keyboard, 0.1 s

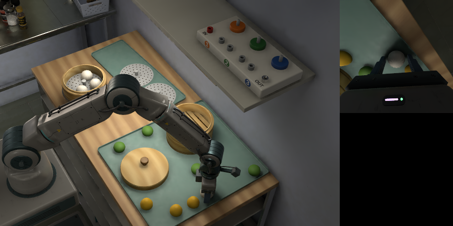R 159 1421 926, 1 100 1, -9 1 -100, 62. Base. Camera 1442, 1 74 68, 100 -2 0

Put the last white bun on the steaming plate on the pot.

> x22
